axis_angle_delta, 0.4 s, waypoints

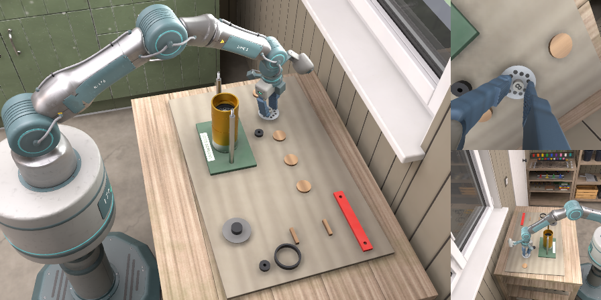R 702 307 44, 9 10 -99, 69 72 13, 28. Base. Camera 492 -837 1182, 3 64 -77, 100 -4 0

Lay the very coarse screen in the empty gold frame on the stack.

position: -0.2 -0.1 -0.9; gripper: 0.9
base: 0.0 0.0 0.0
